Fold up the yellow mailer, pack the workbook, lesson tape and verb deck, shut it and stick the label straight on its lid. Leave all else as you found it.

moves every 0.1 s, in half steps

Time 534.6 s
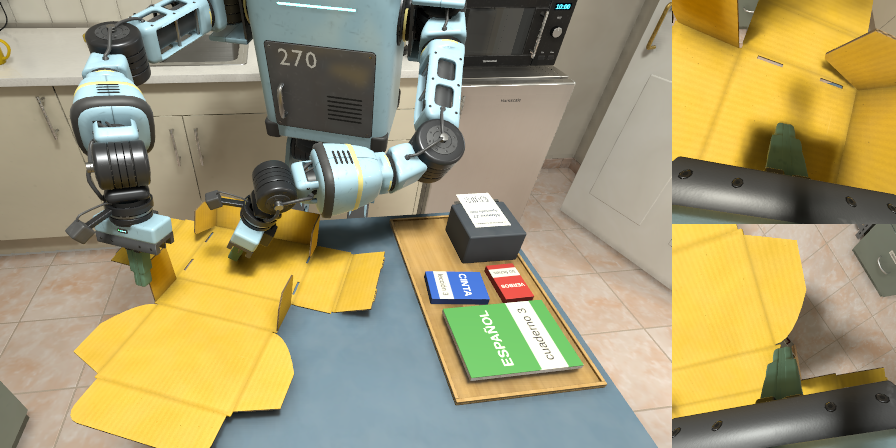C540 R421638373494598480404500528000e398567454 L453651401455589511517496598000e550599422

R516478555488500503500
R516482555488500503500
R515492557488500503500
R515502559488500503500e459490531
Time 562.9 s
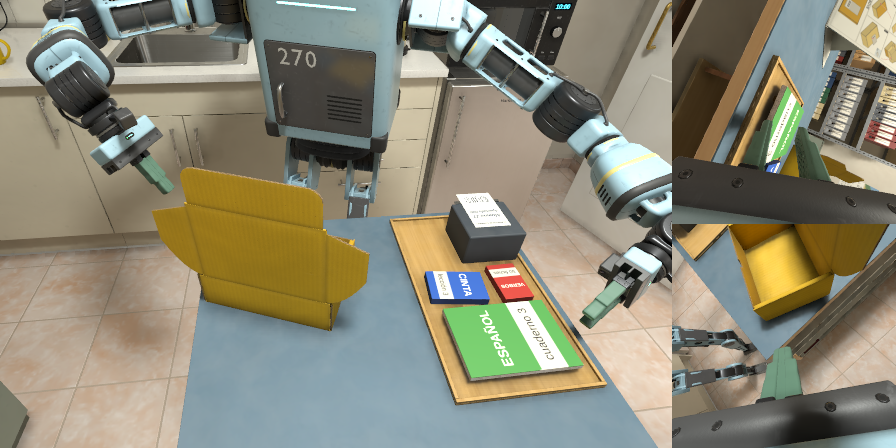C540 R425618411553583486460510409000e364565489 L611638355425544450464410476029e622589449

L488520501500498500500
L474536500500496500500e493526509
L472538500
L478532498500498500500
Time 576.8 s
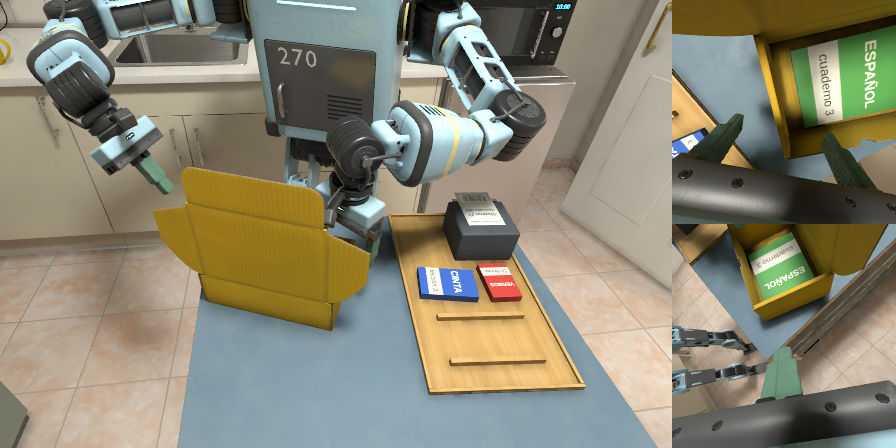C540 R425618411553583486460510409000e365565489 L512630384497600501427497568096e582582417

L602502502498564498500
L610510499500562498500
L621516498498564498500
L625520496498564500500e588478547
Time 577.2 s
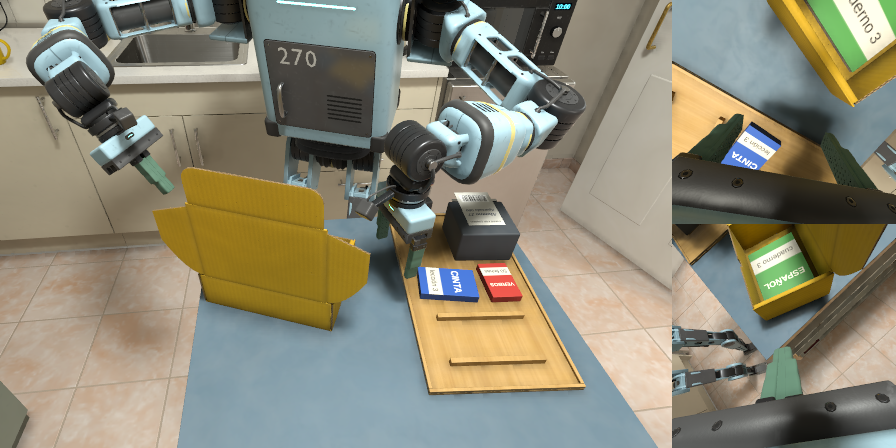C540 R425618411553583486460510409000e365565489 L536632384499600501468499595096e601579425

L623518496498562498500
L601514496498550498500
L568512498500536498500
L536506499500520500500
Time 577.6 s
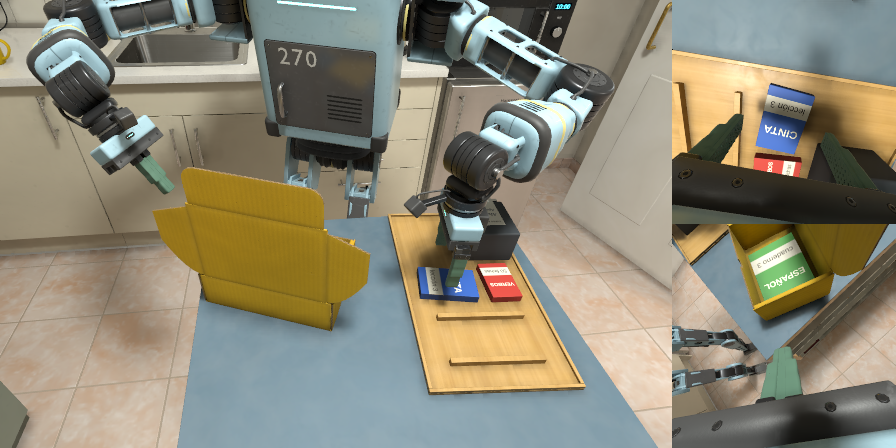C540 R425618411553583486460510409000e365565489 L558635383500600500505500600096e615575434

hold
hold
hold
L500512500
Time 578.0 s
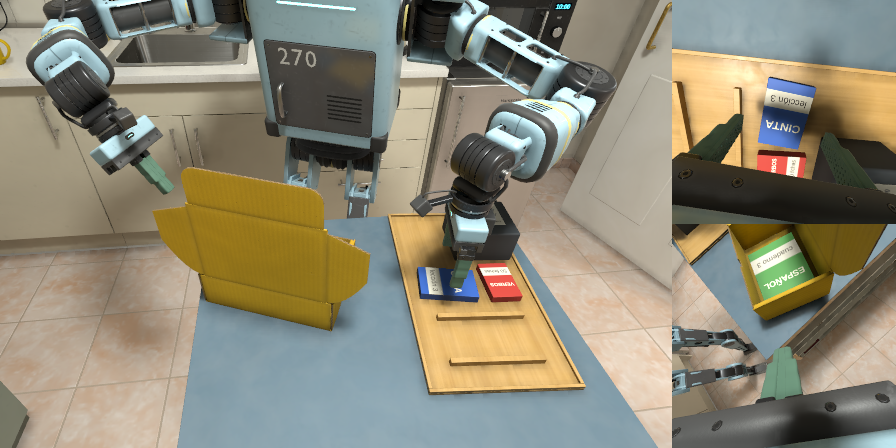C540 R425618411553583486460510409000e365565489 L559636383500600500508500600096e616575435

L504528502500498500497
L506546504
L508558505500496500487
L504556504
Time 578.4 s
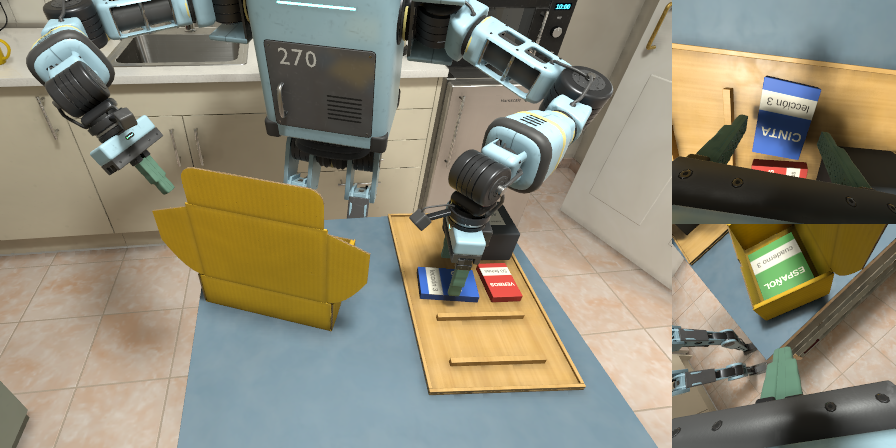C540 R425618411553583486460510409000e365565489 L560645384500600500506500600080e616578436

L502546502
L500526500
hold
L500500500
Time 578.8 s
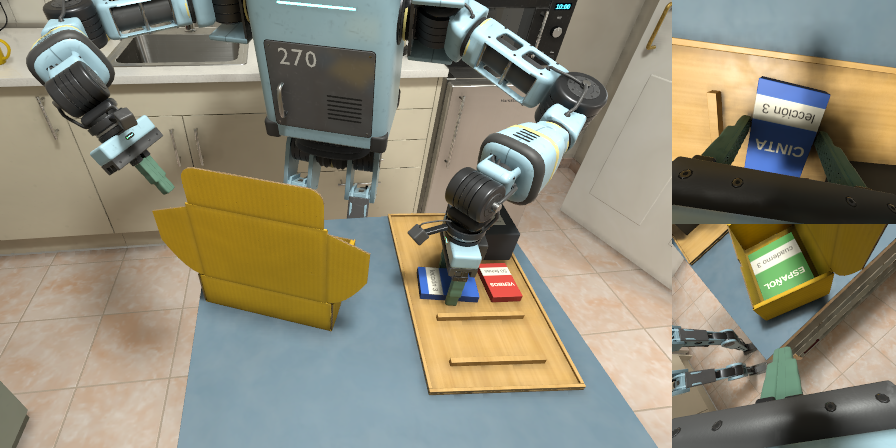C540 R425618411553583486460510409000e365565489 L560651384500600500506500600080e615580436

L500500500500500500478
hold
hold
hold
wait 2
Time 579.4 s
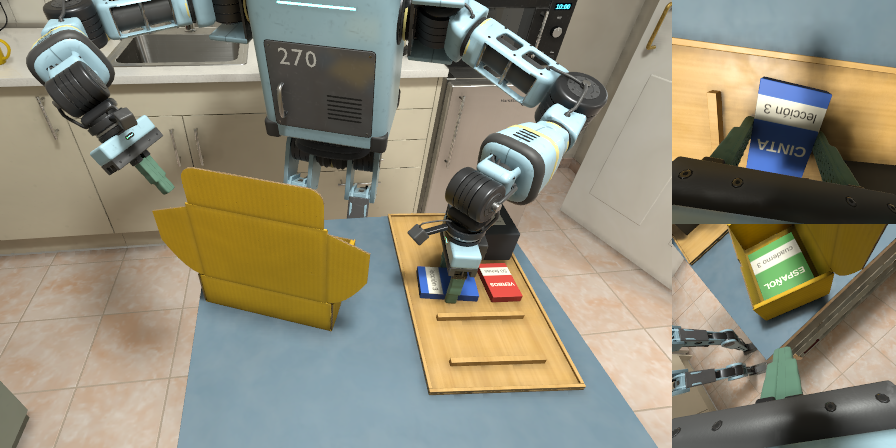C540 R425618411553583486460510409000e365565489 L560651384500600500506500600069e615580436

L500470500
L500438500
L496428500500498500500
L484436501500492500500e499476490
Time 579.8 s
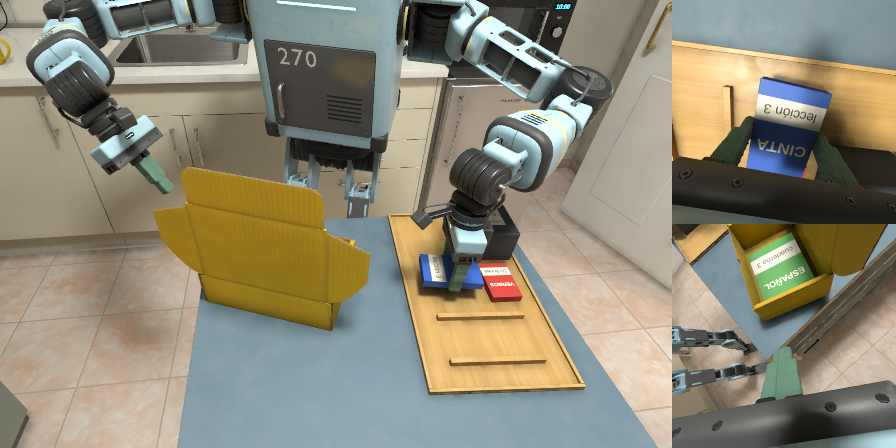C540 R425618411553583486460510409000e365565489 L560641384500600500505500600069e616577436

L454448500500478498500e478486474
L422462500500462498500
L394474501500450500500
L377482502500440500500
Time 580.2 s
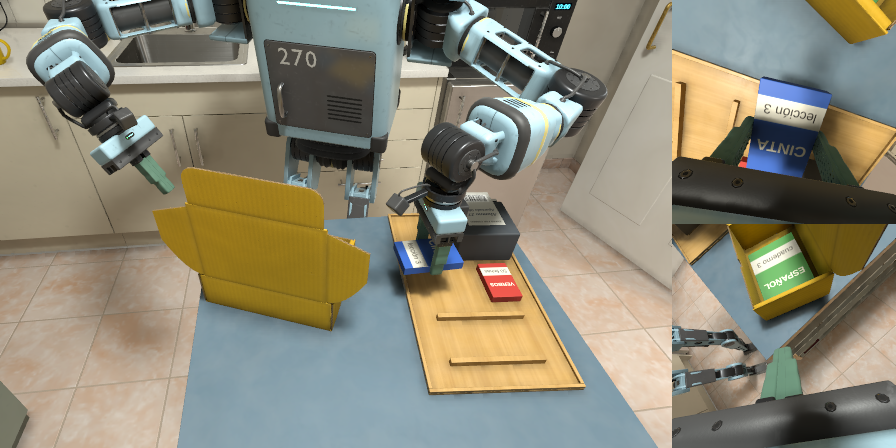C540 R425618411553583486460510409000e364565489 L544632384500600500479500598069e607577428

L369488503500438500500
L365488503500438502500e396514451
L367492503500440502500e391510459
L367496505500444500500e386510467
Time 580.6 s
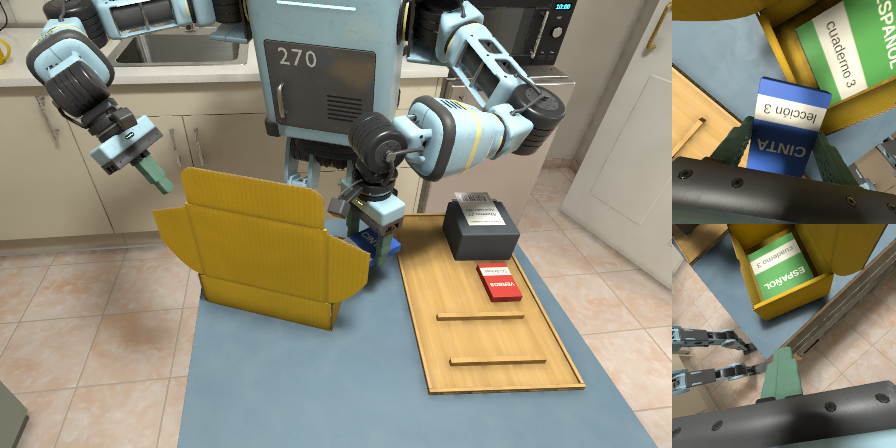C540 R425617411553583486460510409000e365564489 L515629385500600500437500578069e585580418

L367502507500446500500
L367502505500448500500
L367500507500450502500
L373502508498452502500
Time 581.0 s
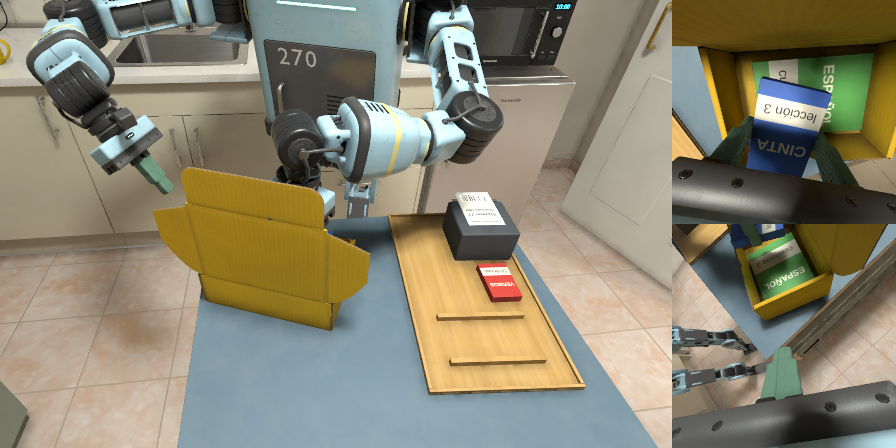C540 R425618411553583486460510409000e365565489 L486630387500600501412500547069e557583415

L397502506498460500500
L425502504500470500500
L464502499500484502500
L490500499
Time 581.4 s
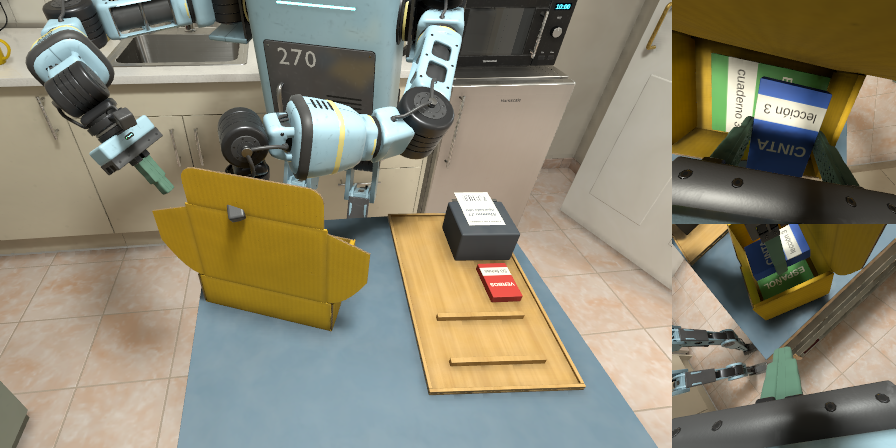C540 R425618411553583486460510409000e365565489 L469630388500600501403500526069e540582417

hold
hold
L500518500
L500540500e500510504
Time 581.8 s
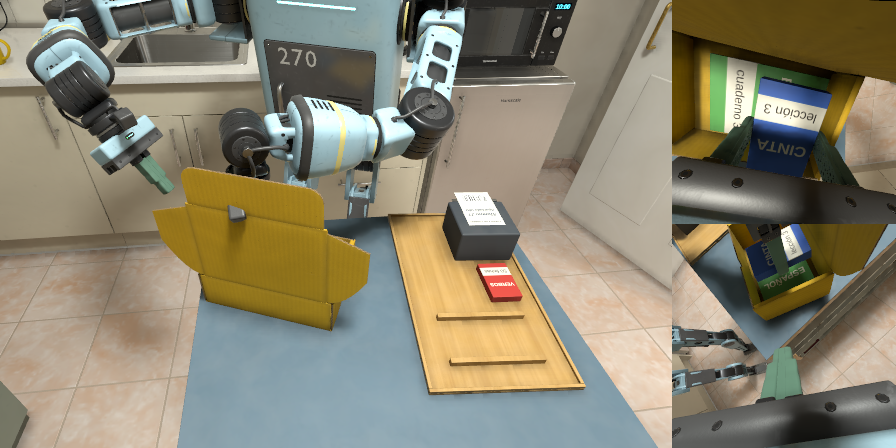C540 R425618411553583486460510409000e365565489 L469631388500600500403500526069e540583417

L500564500e497522508
L500576500e495532512
L500572502
L500546500
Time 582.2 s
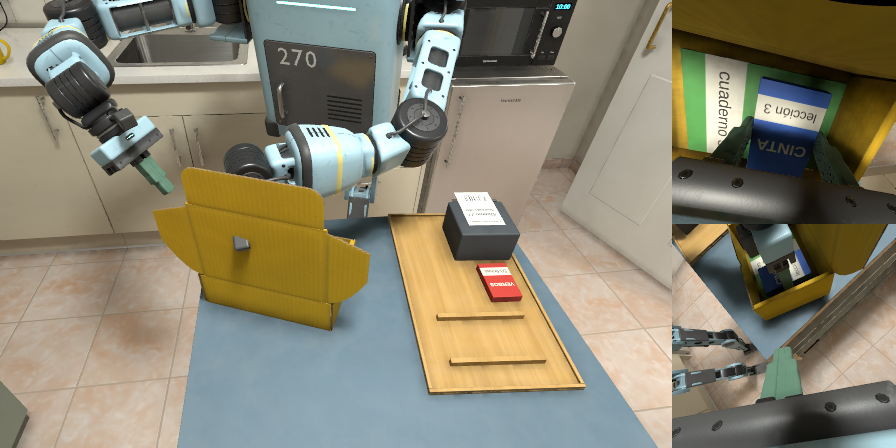C540 R425618411553583486460510409000e364565489 L469646388500600501403500526069e539589419

L500522500
L500508500
hold
hold
hold
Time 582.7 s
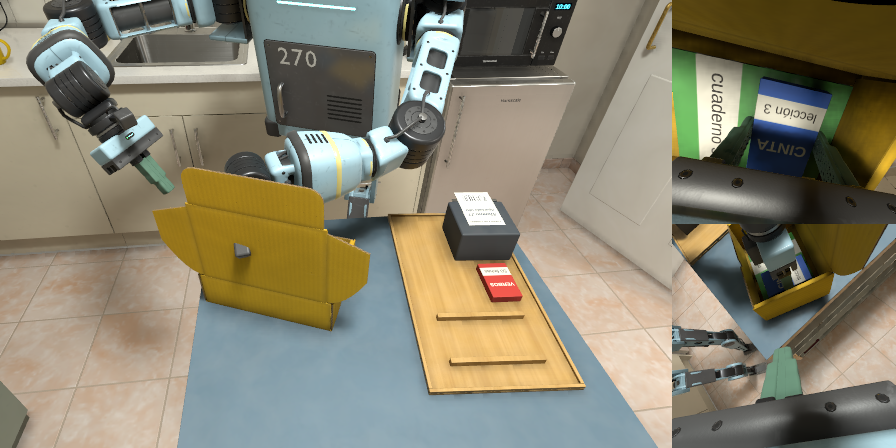C540 R425618411553583486460510409000e365565489 L469649388500600500404500526069e539590420

L500502500500500500513
hold
hold
hold
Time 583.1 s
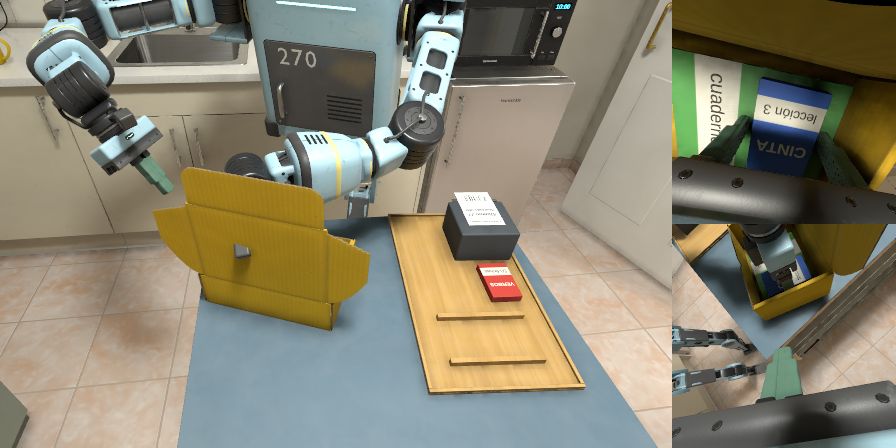C540 R425618411553583486460510409000e364565489 L469650388500600500404500526082e539590420

L502494500
L502474500
L502450498
L506422498
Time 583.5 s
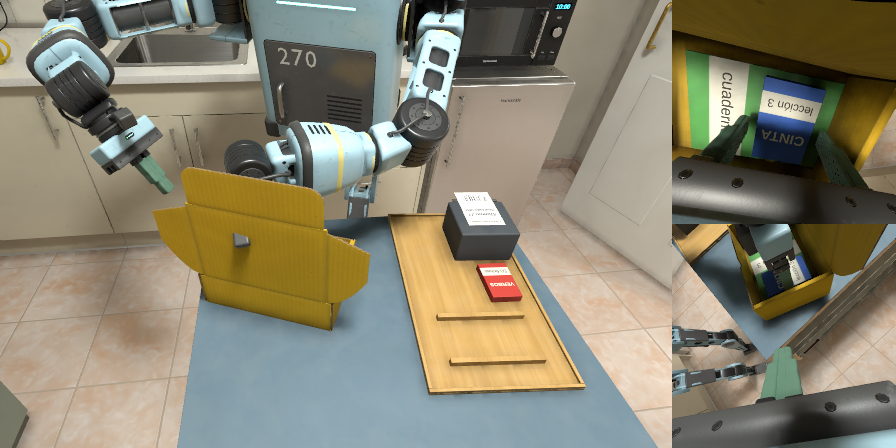C540 R425618411553583486460510409000e364565489 L470642388500600500403500526082e540588419

L520410500500498500497
L558434497500496500500e560474481
L597472494500494498500e595494486
L619492496502492498500e613506495
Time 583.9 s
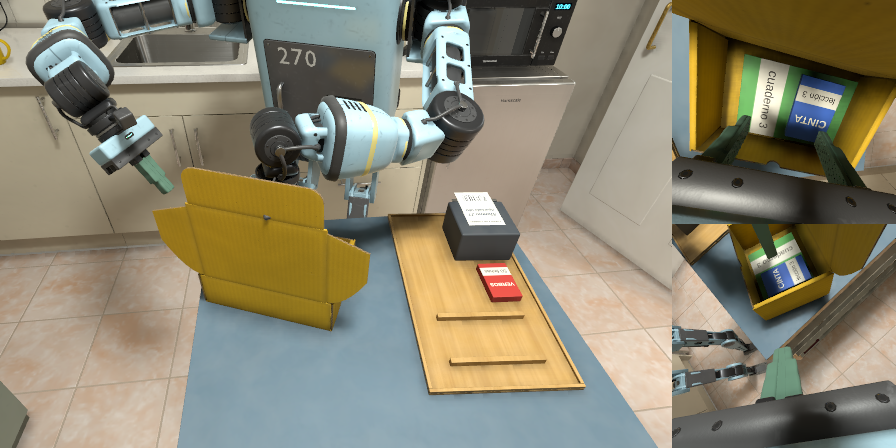C540 R425618411553583486460510409000e365564489 L484630387500600499403500523079e553583415

L625498496502490500500e618510504
L625496494500490500500e617502512
L625500496502492498497
L623500496502492500500
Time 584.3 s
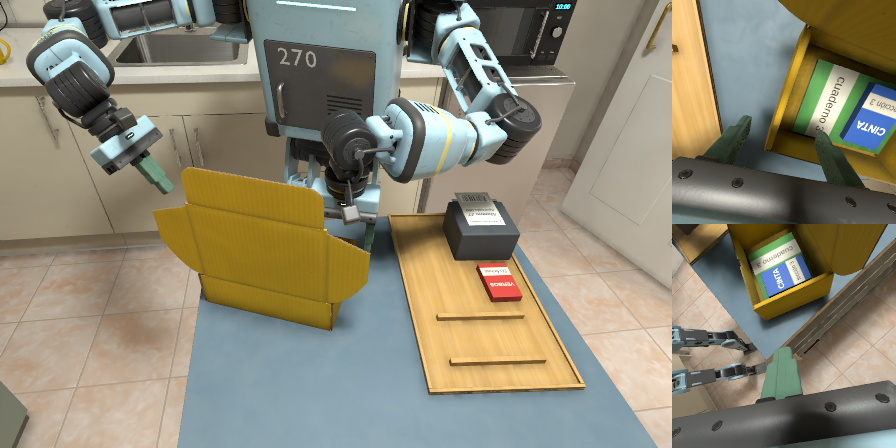C540 R425618411553583486460510409000e364565489 L512629386500600500401500516076e578584417

L623504498500490500500
L625508498500490498500
L623510498500490498500
L621512498500490500500e590480550
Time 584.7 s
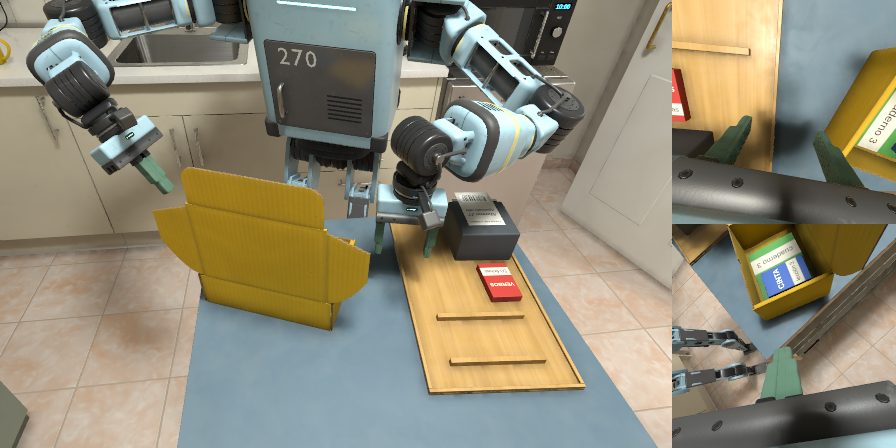C540 R425618411553583486460510409000e364565489 L539631385500600500400500508076e601583426

L620512500502488500500
L622512500502488500500
L620514500500490500500
L623512498500490498500
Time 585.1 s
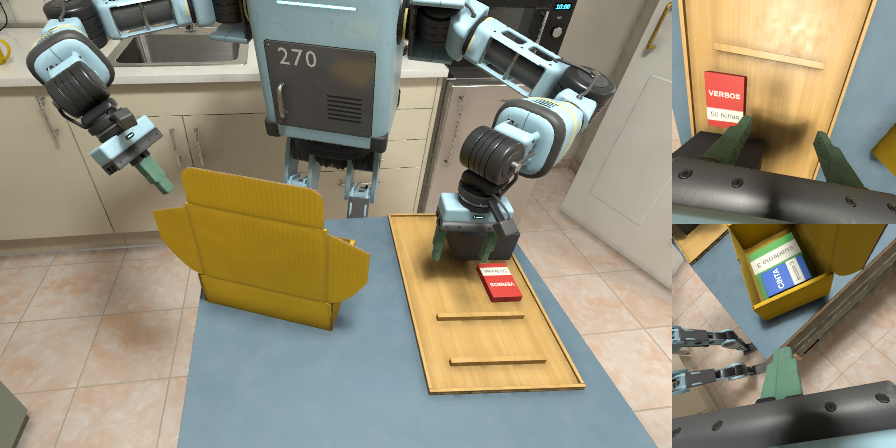C540 R425618411553583486460510409000e365565489 L566634385500600500400500500076e618578438

L616512499500490498500
L594510500500492500500
L566506499500494500500
L532502499
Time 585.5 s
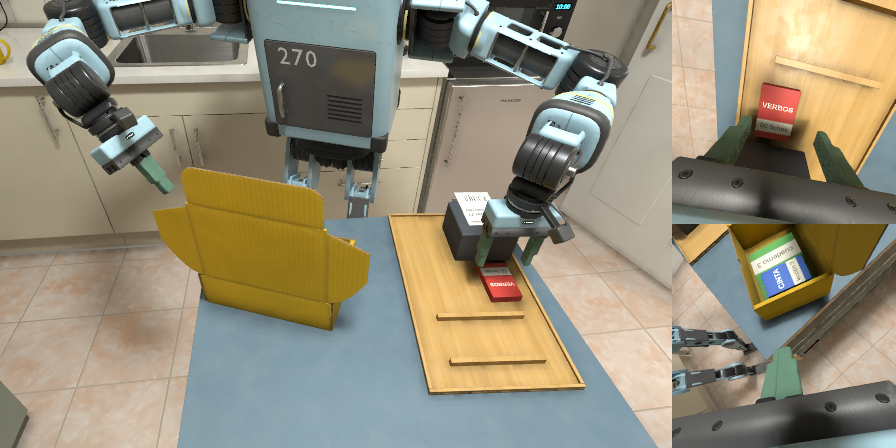C540 R425618411553583486460510409000e365565489 L584635385500600500400500494076e627573447

L510500499
hold
hold
L502514502500498500500
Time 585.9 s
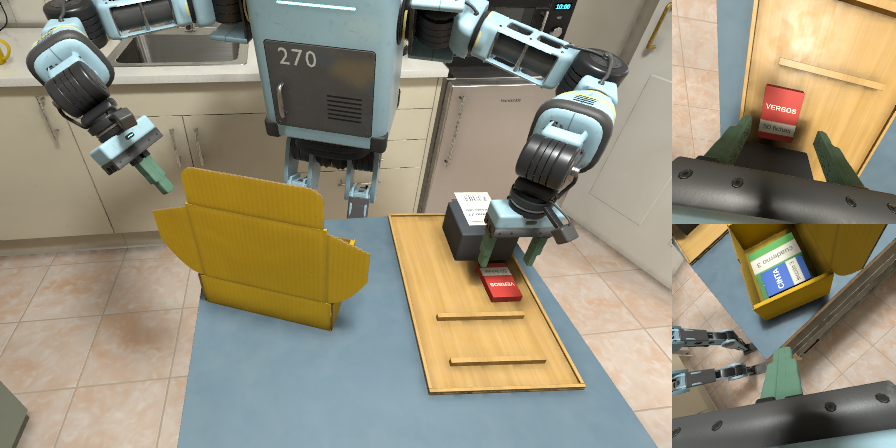C540 R425618411553583486460510409000e365565489 L584636385500600500400500494076e628573448

L503528506500498500497
L507546511500498500500
L509556511500498500495
L505556506500498500500
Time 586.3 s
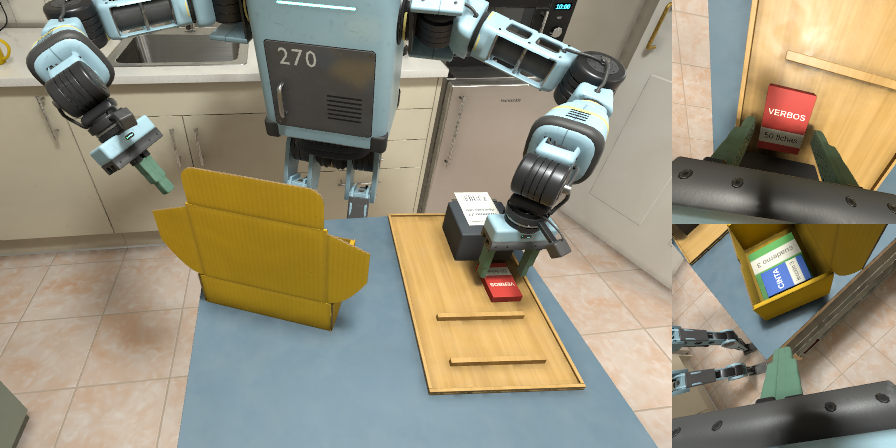C540 R425618411553583486460510409000e365565489 L586646387500600500400500493068e628575449

L500546502e494508496
L498528500
hold
hold
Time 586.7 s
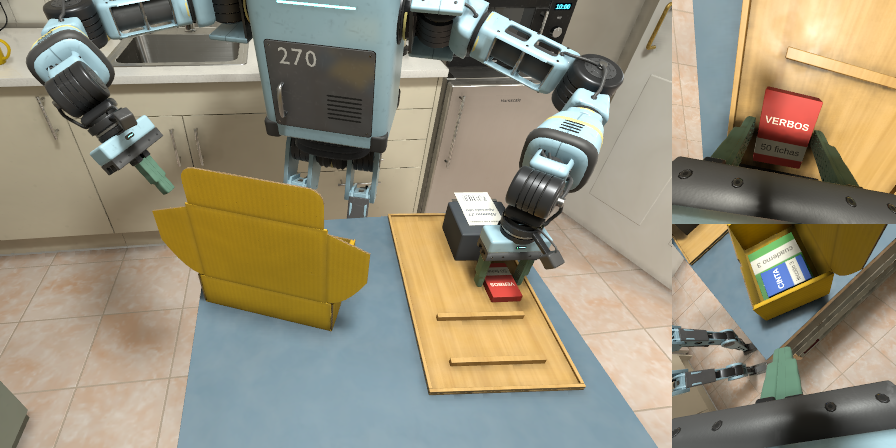C540 R425618411553583486460510409000e365564489 L586651386500600500400500492068e627576448

L502500500500500500478
L502500500
hold
hold
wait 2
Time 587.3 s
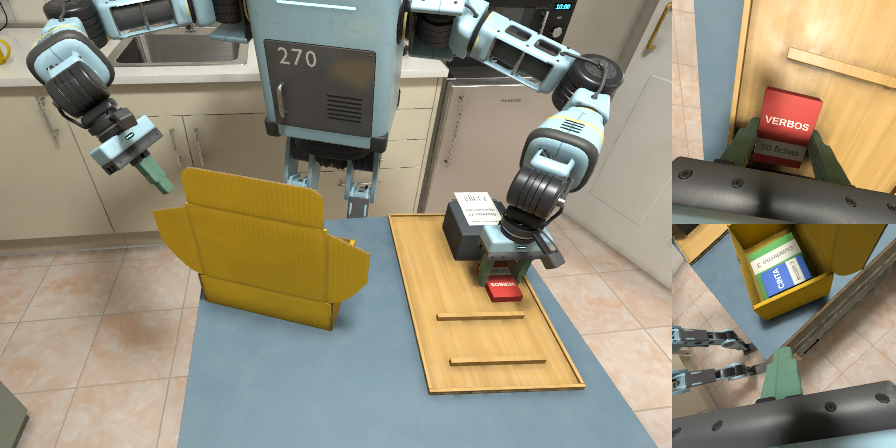C540 R425618411553583486460510409000e365565489 L586651386500600500400500492057e627576448

L500482500
L500462500
L498440500
L492428499
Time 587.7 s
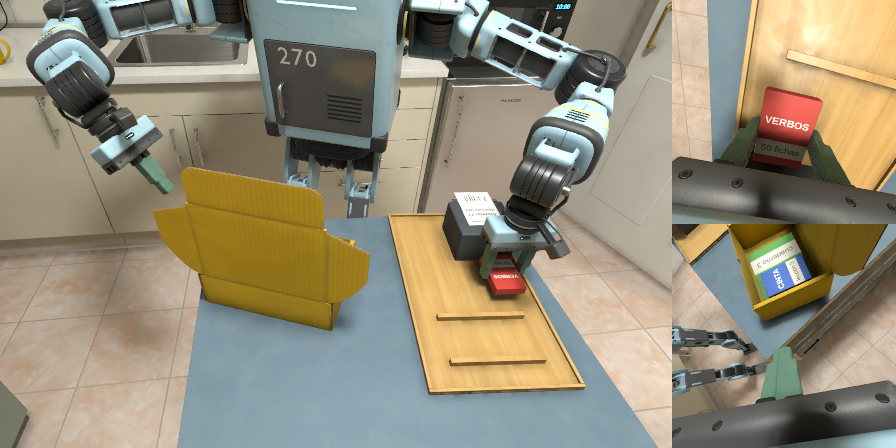C540 R425618411553583486460510409000e365564489 L586641387500600500400500492057e629572449

L468434499500502500500
L440454499500506500500
L408474498500508500500
L386484497500510500500
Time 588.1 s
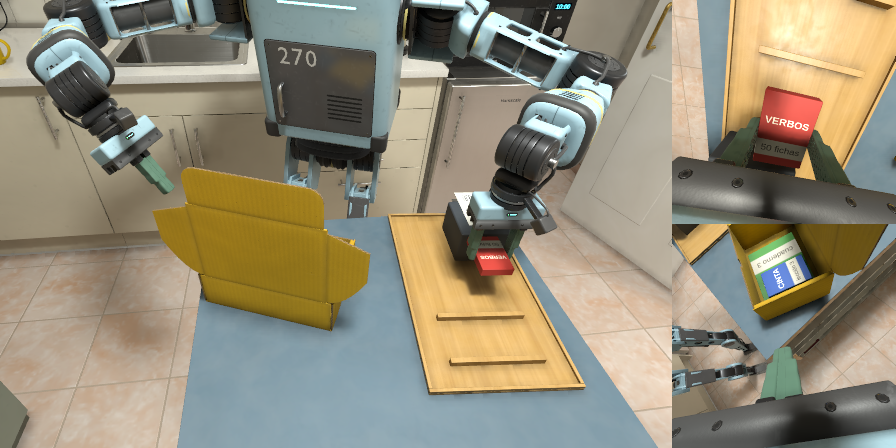C540 R425618411553583486460510409000e365564489 L573633387500600500400500496057e625574444

L376490498500512500500
L376492498500512500500e429526436
L376492498500512500500e423520438
L376492498500512500500
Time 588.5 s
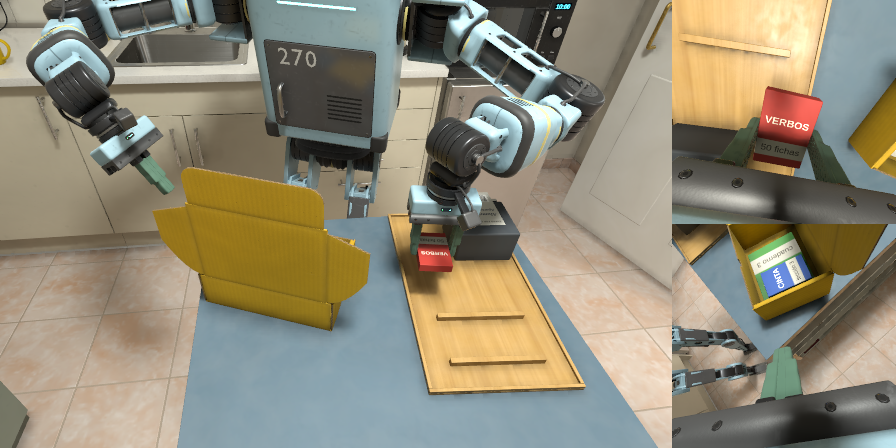C540 R425618411553583486460510409000e365565489 L546631386500600500400500505057e609580431

L378490498500512502500
L378494498500512502500
L376496494500512500500
L376498490500512500500
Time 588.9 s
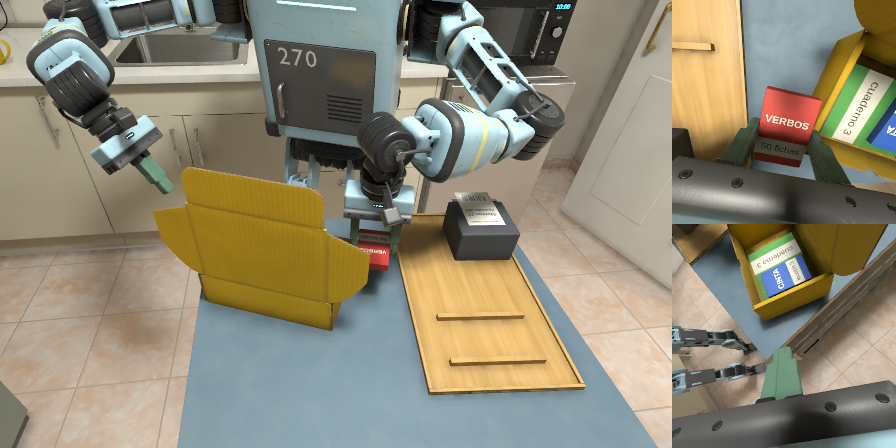C540 R425618411553583486460510409000e365565489 L519629386500600501401500514057e587584420

L377500486500514502500
L381504484500514502500e388492475
L405504486498512500500
L435502491498510500500
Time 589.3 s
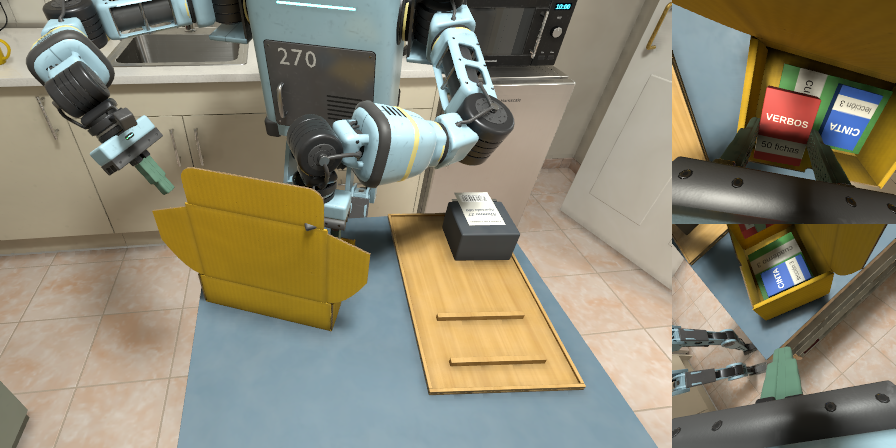C540 R425618411553583486460510409000e365565489 L494630383501600501403500524057e563583415

L468502495
L492500497
hold
hold
